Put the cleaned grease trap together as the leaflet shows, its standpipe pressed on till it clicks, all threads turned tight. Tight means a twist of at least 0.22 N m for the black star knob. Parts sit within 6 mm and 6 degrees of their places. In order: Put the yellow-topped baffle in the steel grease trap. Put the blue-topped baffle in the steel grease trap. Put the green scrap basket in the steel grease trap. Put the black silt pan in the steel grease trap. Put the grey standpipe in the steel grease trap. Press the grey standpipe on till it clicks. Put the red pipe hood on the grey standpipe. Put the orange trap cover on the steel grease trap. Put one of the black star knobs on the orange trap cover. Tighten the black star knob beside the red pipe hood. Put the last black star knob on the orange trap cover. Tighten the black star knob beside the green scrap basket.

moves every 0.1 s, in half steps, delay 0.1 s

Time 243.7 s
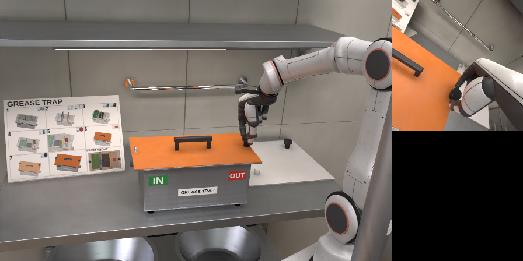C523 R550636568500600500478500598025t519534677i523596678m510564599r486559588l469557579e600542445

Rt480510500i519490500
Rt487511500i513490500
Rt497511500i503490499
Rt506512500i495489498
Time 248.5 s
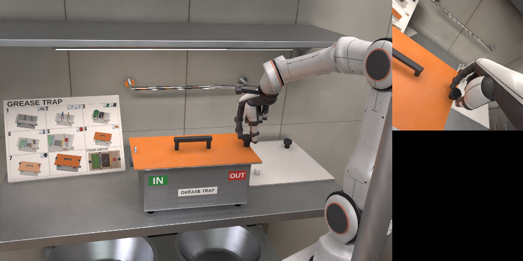C523 R550636568500600500478500598007t502546677i539583678m509564599r486559588l469557579e600542445

Rt515506498i491496497
Rt516508498i491496498
Rt515509497i491494497
Rt514511497i493492497
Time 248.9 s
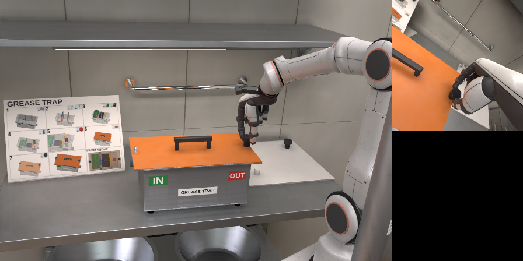C523 R550637568500600500478500598016t512539677i529589678m509564599r486559588l469557579e600542445

hold
Rt505499499i497504500
Rt503496499i499506500
Rt500496500i501506501
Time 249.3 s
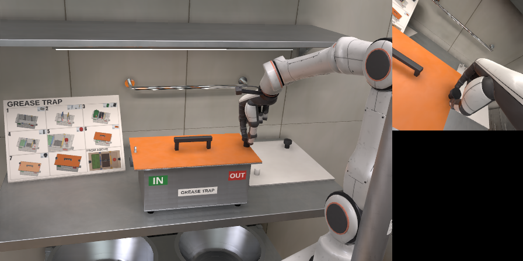C523 R550637568500600500478500598020t520537677i522592678m510564599r486559588l469557579e600542445

Rt491499500i508502500
Rt483504500i516497500
Rt479510500i519491500
Rt485511500i514490500
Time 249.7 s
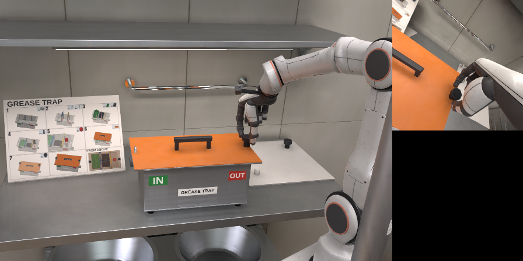C523 R550636568500600500478500598021t508537676i534594678m509564599r486559588l469557579e600542445

Rt495511500i505490499
Rt505512500i497489498
Rt509512499i493488497
Rt511508500i495493498
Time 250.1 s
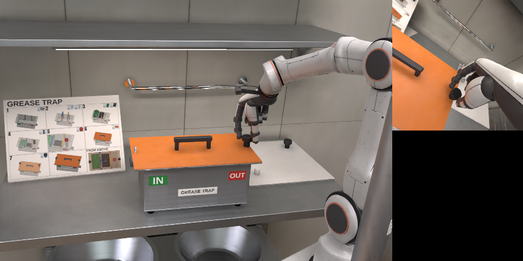C523 R550637568500600500478500598004t499548677i541581677m509564599r486559588l469557579e600542445

Rt510506500i495495499
Rt512505499i495496498
Rt513506499i493497498
Rt514506498i492496497
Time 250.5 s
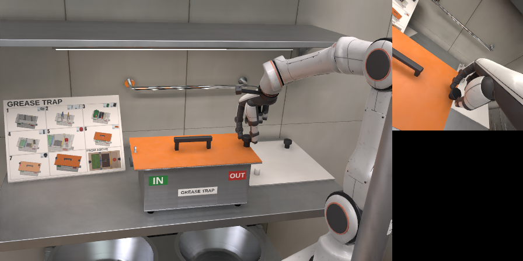C523 R550637568500600500478500598009t504544677i537584678m509564599r486559588l469557579e600542445

Rt515507498i491496497
Rt515509497i491494497
Rt515510497i492493497
Ri494492498
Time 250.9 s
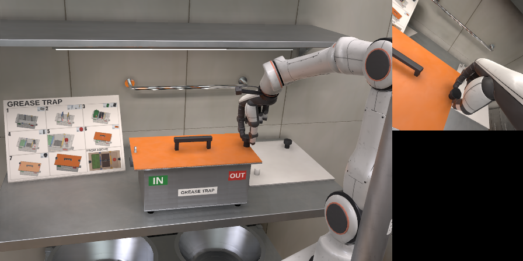C523 R550637568500600500478500598017t515539677i526590678m509564599r486559588l469557579e600542445

Rt506500500i496503501
Rt503497500i498505501
Rt502496500i500506500
Rt495497500i505503500
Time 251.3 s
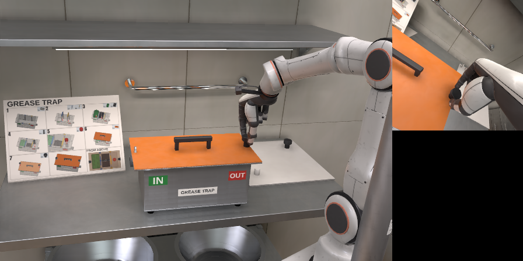C523 R550636568500600500478500598022t520536677i522594678m510564599r486559588l469557579e600542445

Rt486502500i513499500
Rt480508500i519493500
Rt482511500i518490500
Rt491511499i509490499
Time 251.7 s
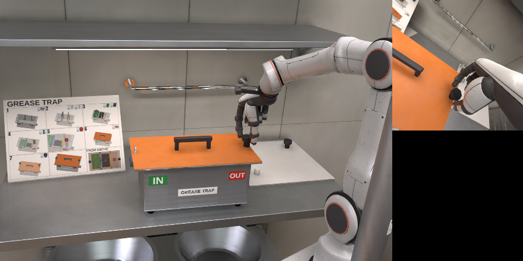C523 R550636568500600500478500598018t504539677i538592678m509564599r486559588l469557579e600542445

Rt501511499i499489498
Rt508512499i493488497
Rt511509500
Rt511507500i496495499
